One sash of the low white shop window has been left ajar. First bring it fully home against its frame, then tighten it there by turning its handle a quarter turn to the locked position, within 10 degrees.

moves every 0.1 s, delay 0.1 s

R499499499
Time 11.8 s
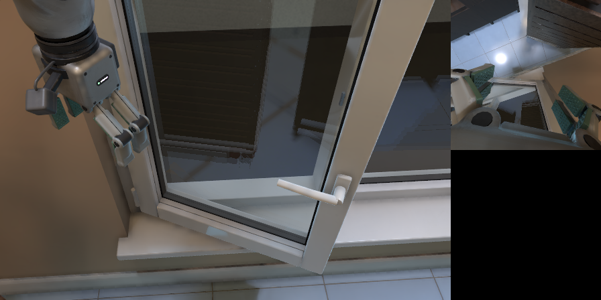C548 R459603349500600500417500556112

R504502500501498498500
R512508501502494495500
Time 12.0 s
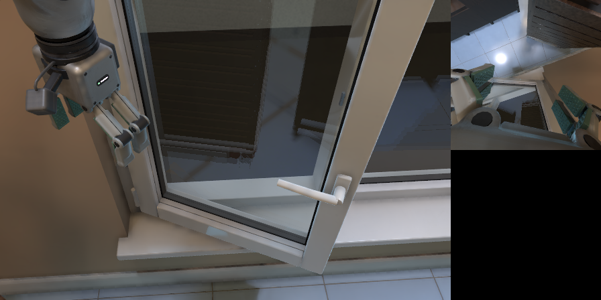C548 R459603349500600500417500555112

R521514502503490492500
R527517502503487490500
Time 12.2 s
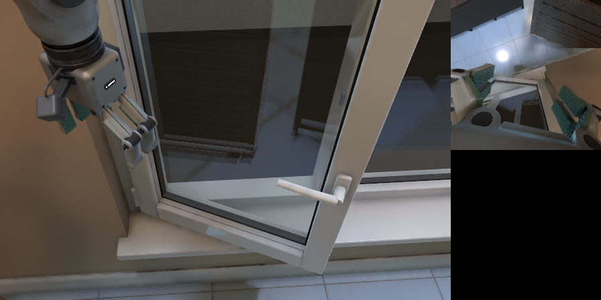C548 R464607350505600502413504549112

R530519503504485489500
R530519504504485488500
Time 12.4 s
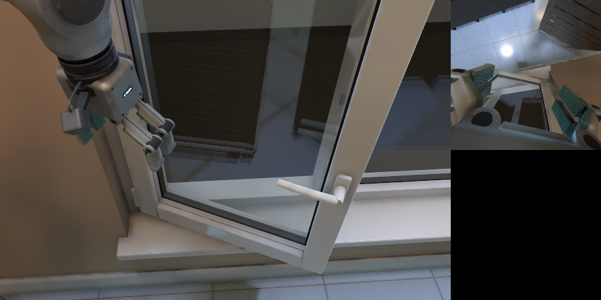C548 R468610350510599504410507542112

R530518503504485488500
R529517504504484487500
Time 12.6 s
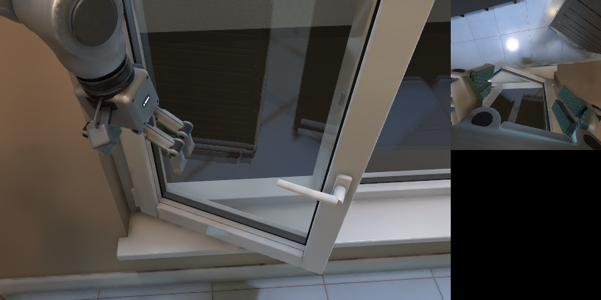C548 R475614351517598509406514533112

R529517504504484487500
R529517504504484487500
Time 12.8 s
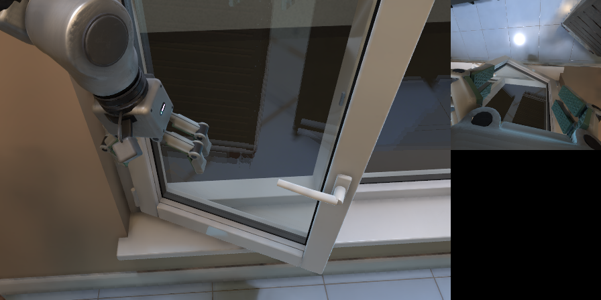C548 R481618352524596514405521522112

R529517503505485488500
R528517504505485488500
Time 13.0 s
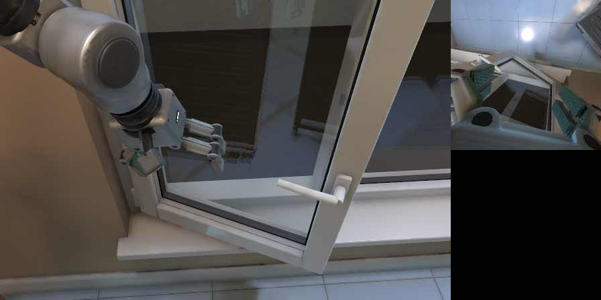C548 R487622353530593519405528512112

R529516503505485488500
R528515502505484488460
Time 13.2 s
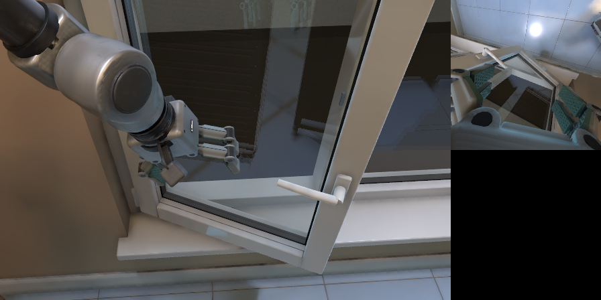C548 R494627354536589527407537501112

R527515501505485488460
R526516501505485487460
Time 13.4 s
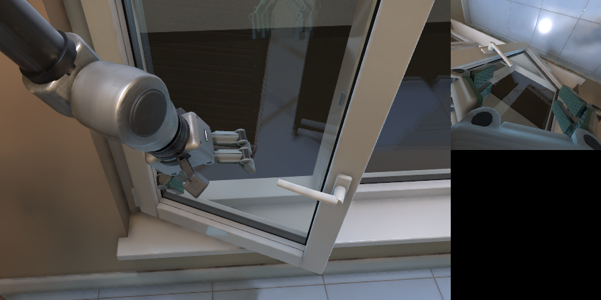C548 R499630355538586533410542494112

R525516502505485487500
R524516502505485488460
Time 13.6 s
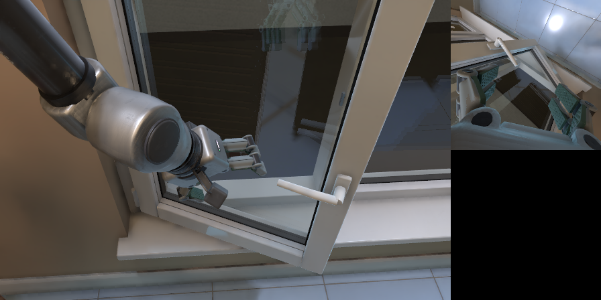C548 R504633355542582540415550486092

R523516502506485488468
R522517501506485488500
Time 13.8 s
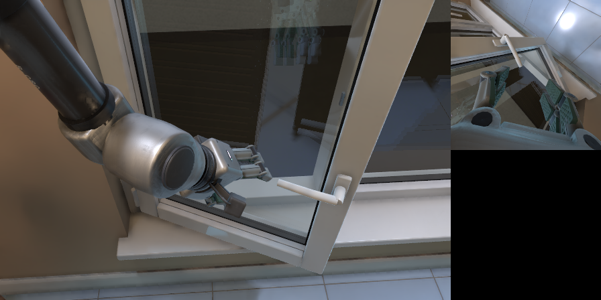C548 R511638356544575549423559477072

R521517501506485488500
R521516502506485487500
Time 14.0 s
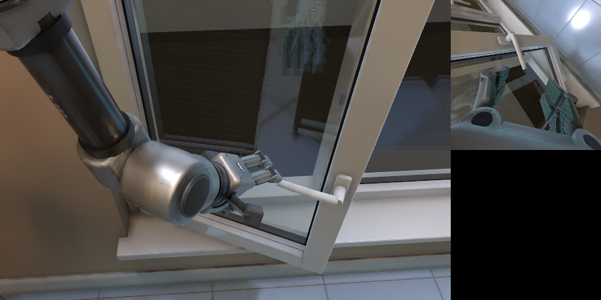C548 R514641356544571555429565473070

R520515502506486487500
R519515502506486487500
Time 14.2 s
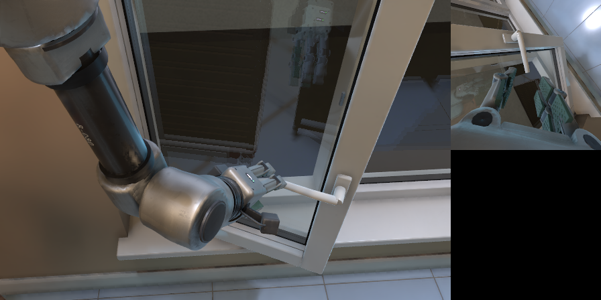C548 R519645357544565562438572469048

R519515503506486487500
R518515503506486486500
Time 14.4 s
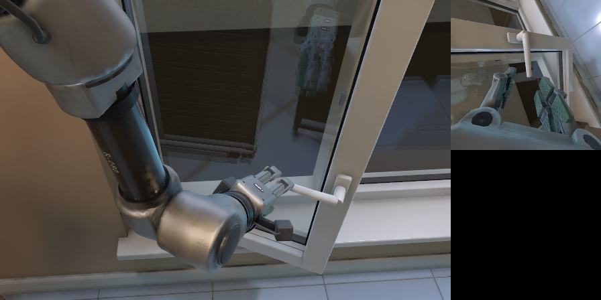C548 R524649358542557570450579465048

R517515502506487486500
R516515501507487486500
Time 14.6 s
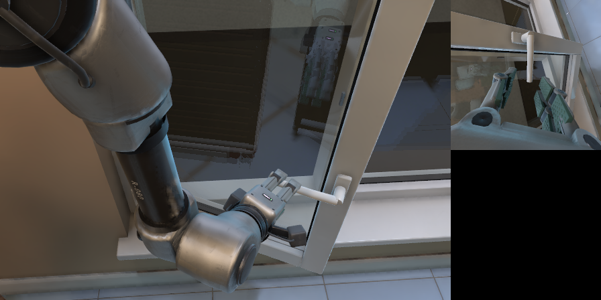C548 R528652358540550577462585464048

R514514500506488487500
R510513500506490488500
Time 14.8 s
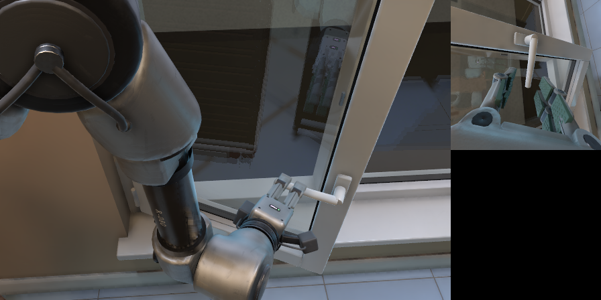C548 R530655358538545581470589465048

R507510499505492490500
R505508499504494492500
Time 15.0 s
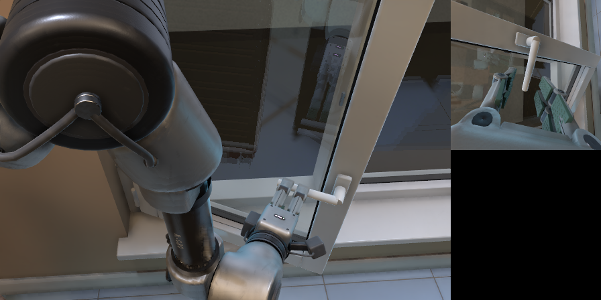C548 R532658359536539585480592467048

R503504499502496495500
hold
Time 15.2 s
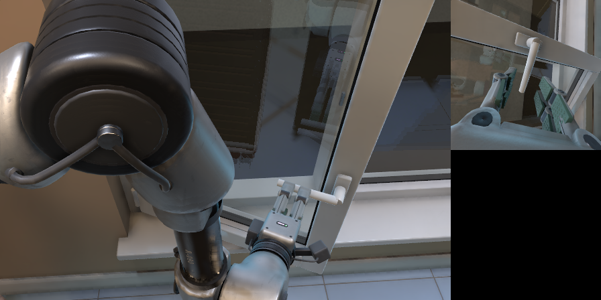C548 R533660359534535587486594468048

hold
hold
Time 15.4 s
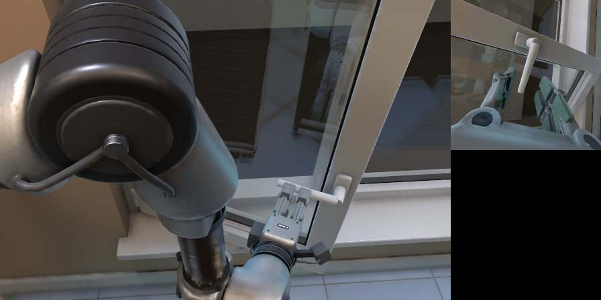C548 R534660358534534588487594468048

hold
hold
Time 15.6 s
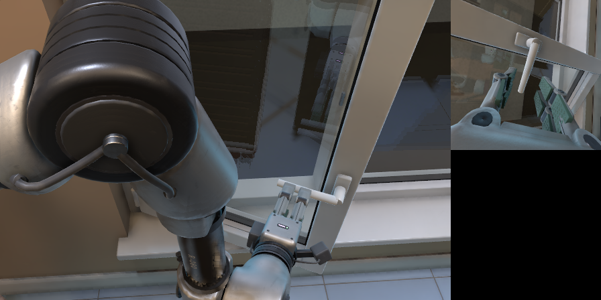C548 R534660358534534588487594468048

R498497500
R498496500
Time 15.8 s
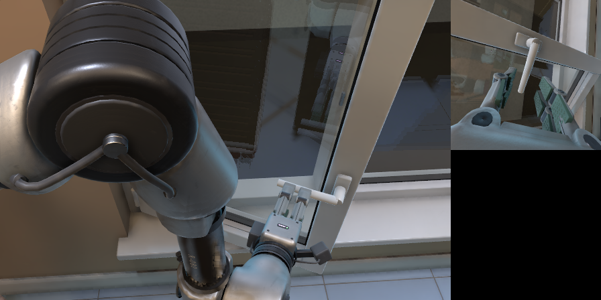C548 R534660358534534588487594468048

hold
hold
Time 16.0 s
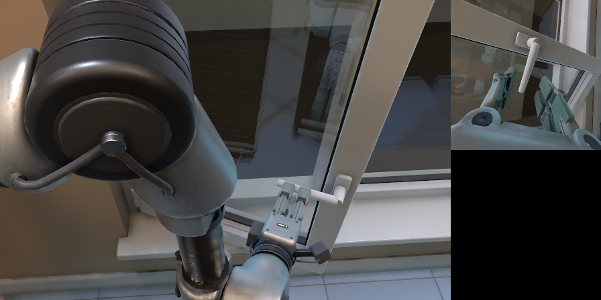C548 R534660358534534588487594468048

hold
R503503511
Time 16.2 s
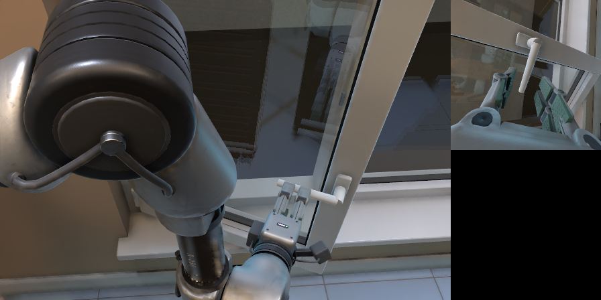C548 R534660358534534588487594468048

R507508523
R509511531
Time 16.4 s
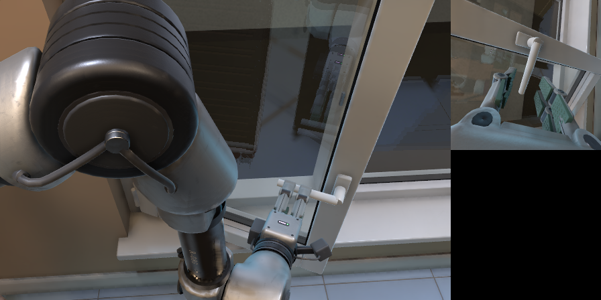C548 R535661363534534588487594468048

R509510531500500500460
R508507525500500500460
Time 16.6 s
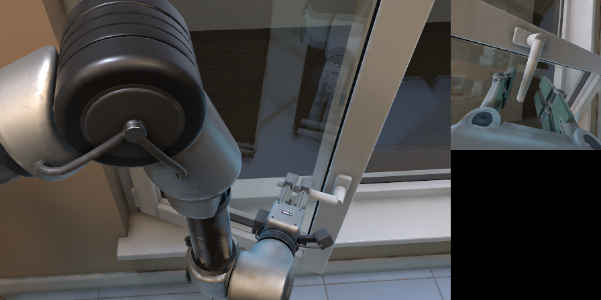C548 R537663368533534588487594468048

R505504516500500500460
R502501507
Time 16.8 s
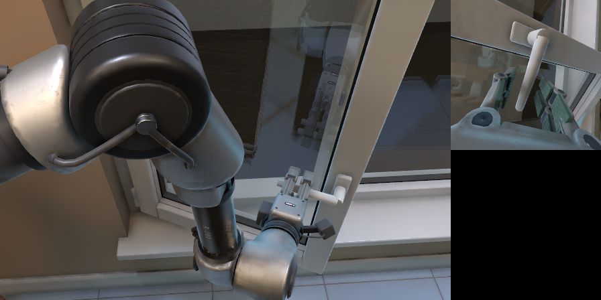C548 R539665373533534588487594468034

R499499502500500500466
hold
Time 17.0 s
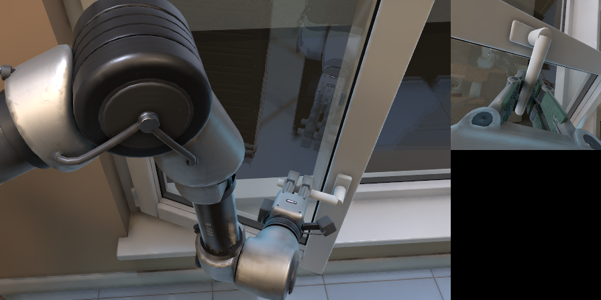C548 R539665374533534588487594468015

hold
hold
